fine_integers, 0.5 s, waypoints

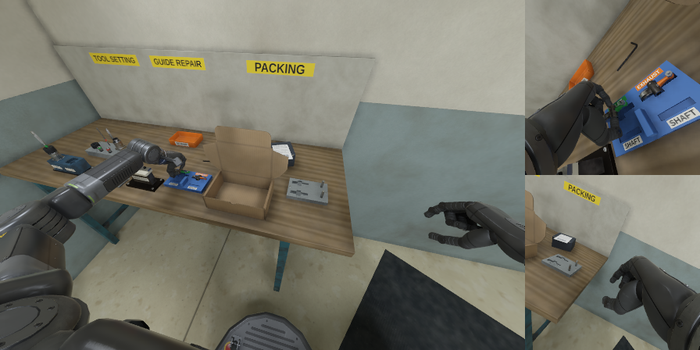R 382 -305 202, 36 34 -87, 91 8 41, 19, tips 15 23 125, 15 70 126, 6 44 74, -10 40 66, -21 39 60. L 553 525 33, 2 16 -99, -100 1 -2, 12, tips 18 -28 106, 18 -65 108, 6 -45 63, -10 -42 56, -22 -41 51. Base. Head 14 42. Camera 84 20 560, 70 18 -69, 24 -97 -1
38204,-30497,20159,19448,22626,7878,1863,1497,2332,12452,1496,7038,12564,611,4354,7429,-996,4000,6624,-2149,3945,5976,55337,52502,3287,-21227,21326,1498,1153,1757,-2846,10601,1786,-6532,10789,642,-4464,6282,-1044,-4212,5621,-2192,-4142,5112,0,0,0,2430,7348

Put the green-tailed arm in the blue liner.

38189,-30476,20172,19452,22626,7886,1888,1512,2318,12453,1471,7070,12566,570,4355,7456,-1004,4004,6550,-2107,3968,5993,55466,52585,1545,-21115,21340,939,0,1808,-3532,10362,1933,-5625,10364,644,-4442,6291,-1065,-4234,5604,-2148,-4142,5098,1,-3,0,2432,7347
